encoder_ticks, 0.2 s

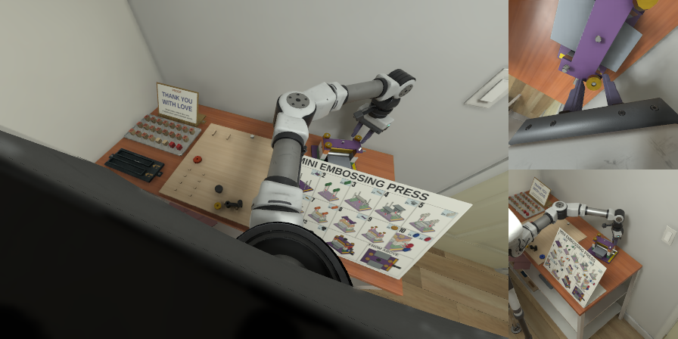R joints -16 94 93 66 86 88 165, 859 -181 132, 1 0 -100, 57 82 1, 34. Torso joints 681. Base. Head 22 56. Camera 236 27 641, 52 21 -83, 37 -93 0
1861,3112,3109,2796,3026,3050,3930,34,681,0,0,2048,2298,2686

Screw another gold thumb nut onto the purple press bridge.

1863,3114,3111,2793,3026,3054,3913,39,681,0,0,2048,2298,2685
